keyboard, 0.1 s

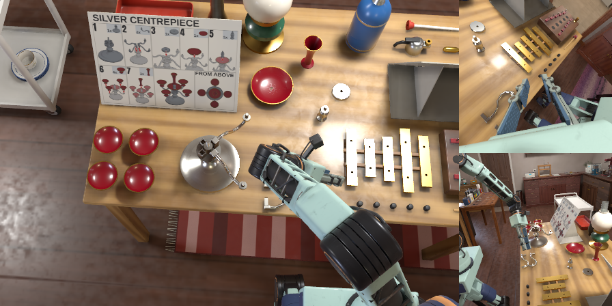R 262 1191 379, 63 76 14, 69 -47 -55, 34. Base. Camera 1381, 0 94 35, 100 -1 0

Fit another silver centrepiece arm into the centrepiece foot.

> a16 f10 s3 i2 e1 j3
